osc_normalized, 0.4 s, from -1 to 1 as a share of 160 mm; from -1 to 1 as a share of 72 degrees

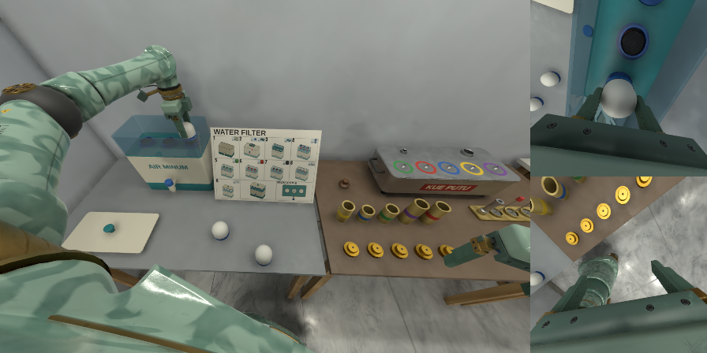R 385 -318 270, 0 0 -100, 0 -100 0, 110. L 533 524 273, 1 -1 -100, 90 44 0, 56. Base. Head 24 48. Camera 136 32 638, 61 27 -74, 41 -91 0

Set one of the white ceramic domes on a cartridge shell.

[0.000, 0.000, 0.000, 0.000, 0.000, 0.000, -1.00, 0.002, 0.001, -0.039, 0.001, -0.001, 0.003, 0.17, 0.000, 0.000, 0.000, 0.000, 0.000]
